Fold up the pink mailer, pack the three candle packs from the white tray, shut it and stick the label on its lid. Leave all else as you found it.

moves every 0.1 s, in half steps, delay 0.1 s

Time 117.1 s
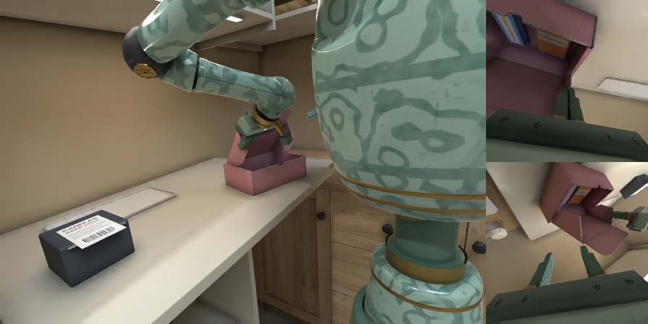C514 R555522476406535505485474404051e669472456 L495536438453565561423504436002e458474380

R477488485541452524500
R475492477539452528503
R478490471540452532500
R482486469540454534500
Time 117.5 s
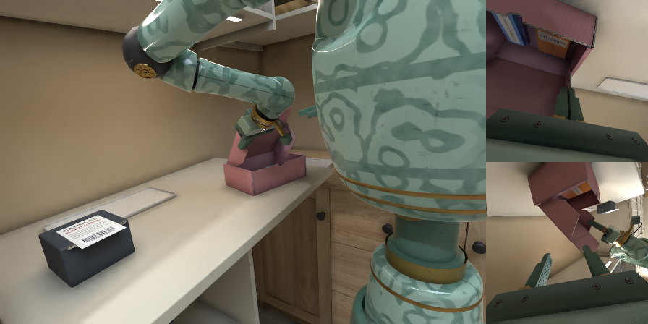C514 R550520474404519478524506403060e663478458 L495536438453565561423504436002e458474380

R487480473536456534500
R493476482534460534500
R498474494534466536500
R500478500526476531500
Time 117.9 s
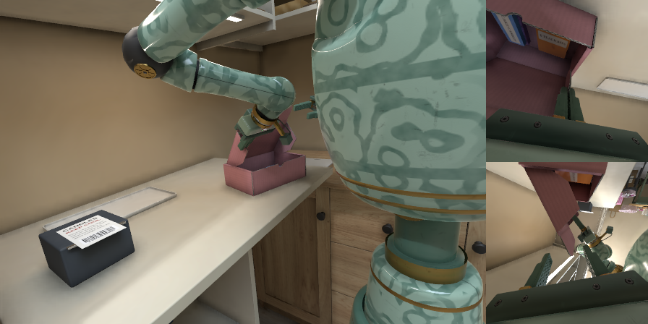C514 R548516469413505450547542422060e652484461 L495536438454565561423504436002e458474380

R500490500513488515500
R500496498
hold
hold
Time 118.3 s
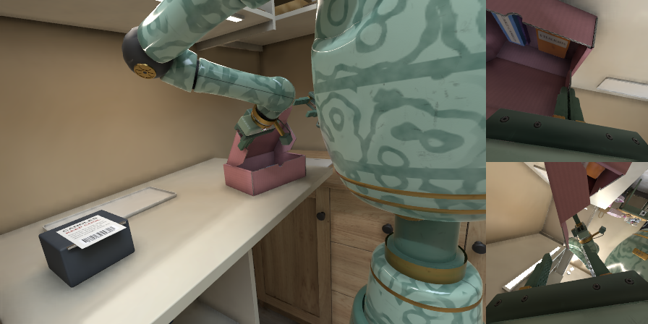C514 R548513469419500441548558434060e646485462 L495536438454565560423504436002e458474380

hold
R467502482502502502496
R438504465504502502492
R440502465
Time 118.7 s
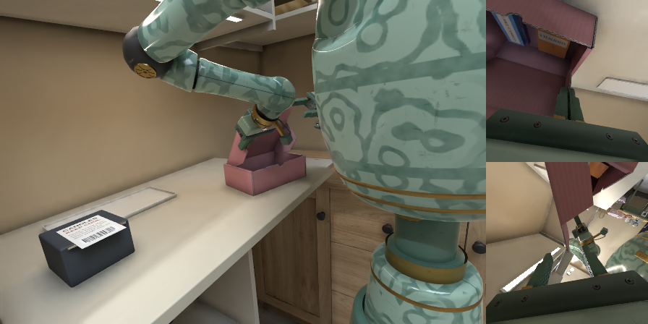C514 R543514466419500441547559434052e645486462 L495536438453565561423504436002e458474380

R461500474500502500471 L500498500502500498510
R481498485 L502498500502500500508
L502498500502500500500
hold
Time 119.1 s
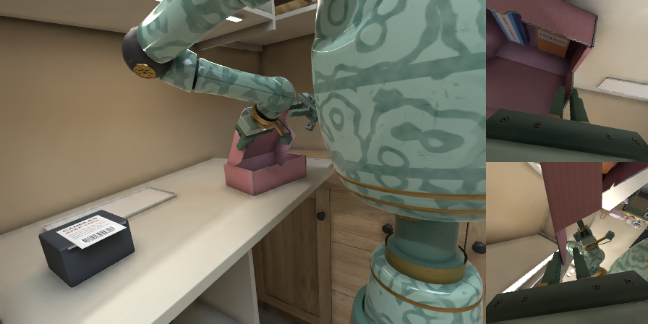C514 R535514462418500442547559434023e640489462 L495536438454564561423505436010e458475380

R502500500500500500477 L500500500500500500526
hold
hold
hold
